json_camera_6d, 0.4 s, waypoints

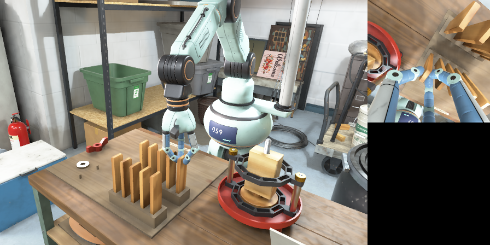R -10 101 769, 3 94 35, -82 -18 55, 6, tips 0 -18 146, 4 5 145, -7 5 144. Base. Camera 549, 4 -92 -39
{"arm": {"position": [-0.010, 0.101, 0.769], "rotation": [-0.578, 0.305, -0.757, -0.815, -0.178, 0.551], "gripper": 0.006, "thumb": [0.000, -0.018, 0.146], "index": [0.004, 0.005, 0.145], "middle": [-0.007, 0.005, 0.144]}, "base": [0.000, 0.000, 0.000]}

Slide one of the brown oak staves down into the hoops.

{"arm": {"position": [-0.009, 0.086, 0.762], "rotation": [-0.583, 0.310, -0.751, -0.812, -0.191, 0.552], "gripper": 0.000, "thumb": [0.000, -0.004, 0.139], "index": [-0.011, -0.007, 0.133], "middle": [0.006, -0.004, 0.135]}, "base": [0.000, 0.000, 0.000]}
